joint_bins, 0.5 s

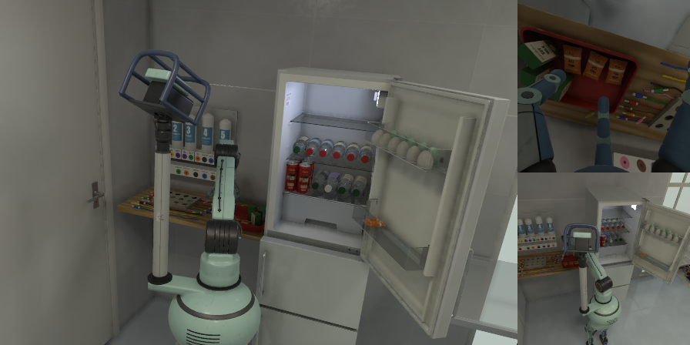R joints -13 45 59 -6 68 -51, 645 127 163, 9 -6 -99, 41 91 -2, 110, tips 0 -68 147, 97 56 127, -7 4 147. Torso joints 317. Base. Camera -1225 -276 925, 94 12 -31, 15 -99 7

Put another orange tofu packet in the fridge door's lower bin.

130 145 122 128 116 129 200 128 127 128 128 128 128 128 128 128 128 128 128 128
